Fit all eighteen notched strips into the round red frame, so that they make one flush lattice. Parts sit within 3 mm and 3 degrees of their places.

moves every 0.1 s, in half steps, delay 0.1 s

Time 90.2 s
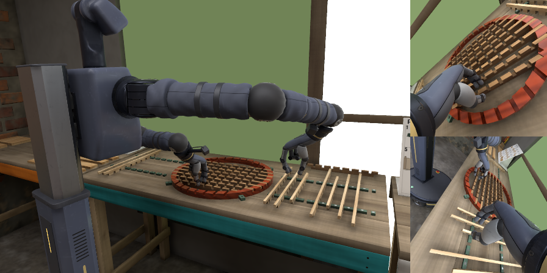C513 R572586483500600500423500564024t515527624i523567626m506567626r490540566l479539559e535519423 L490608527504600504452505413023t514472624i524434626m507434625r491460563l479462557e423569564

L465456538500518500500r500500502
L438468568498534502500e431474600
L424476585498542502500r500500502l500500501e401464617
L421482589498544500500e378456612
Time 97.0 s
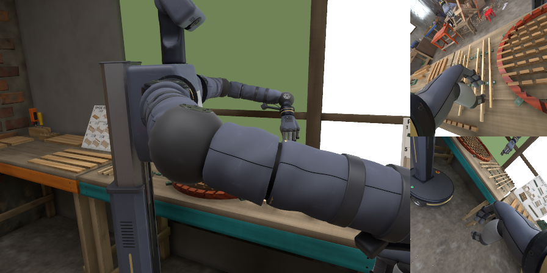C513 R565586337500600500509500600024t515527624i523567626m506567626r490540566l479539559e494519333 L585587561500600500509500600024t514473624i524434626m506434625r491460566l478461559e516522603

B499500520
R503500504 B500500529
L501502504 B500500537
B500500544
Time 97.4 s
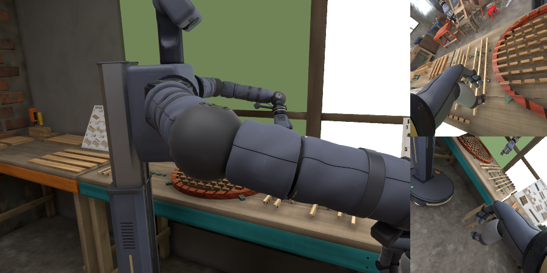C513 R575586346500600500501500600024t515527624i523567626m506567626r490540566l479539559e505519336 L576586571500600500501500600024t514473624i524434626m506434625r491460566l478461559e505522607

R500500502 B500500551
B500500557
B500500563
B500500568
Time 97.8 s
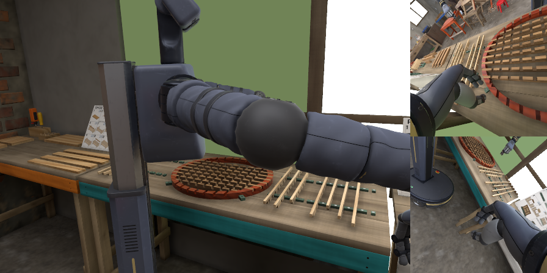C513 R595586367500600500484500599024t515527624i523567626m506567626r490540566l479539559e528519345 L557586589500600500483500599024t514473624i524434626m506434625r491460566l478461559e480522612

R500498502 B500500573
L498500500 B500500576
B500500578
R500500500 L498500500 B500500580
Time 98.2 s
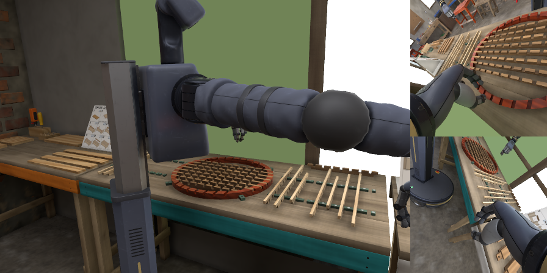C513 R616586401500600500461500592024t515527624i523567626m506567626r490540566l479539559e555519364 L527586608500600500461500592024t514473624i524434626m506434625r491460566l478461559e447522612

B500500581
B500500580
B500500579
B500500576
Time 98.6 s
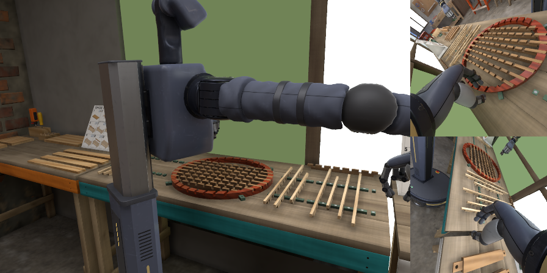C513 R629586441500600500440500580024t515527624i523567626m506567626r490540566l479539559e579519390 L492586619500600500439500580024t514473624i524434626m506434625r491460566l478461559e413522604

B500500573
B500500569
B500500564
R500500498 B500500558
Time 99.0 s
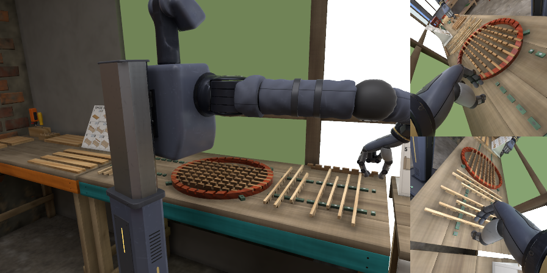C513 R631586477500600500424500565024t515527624i523567626m506567626r490540566l479539559e594519417 L459586622500600500424500565024t514473624i524434626m506434625r491460566l478461559e386522590

B500500551
L502498500 B500500544
B500500536
R502500498 B500500528
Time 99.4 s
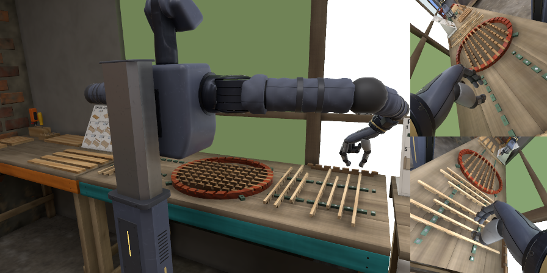C513 R629586500500600500416500554024t515527624i523567626m506567626r490540566l479539559e600519435 L439586620500600500416500553024t514473624i524434626m506434625r491460566l478461559e370522578

L502500500 B500500520
B500500512
R499500496 L502500500
hold
